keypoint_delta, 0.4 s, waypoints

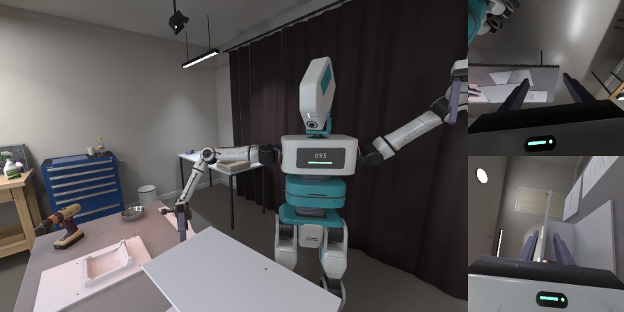R -222 467 696, 27 0 -96, 1 100 0, 39. L 662 40 533, -22 94 -26, 77 0 -64, 90. Base. Camera 703, -1 22 98, 100 3 0

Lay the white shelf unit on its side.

R528500403500500501498500500 B500500500
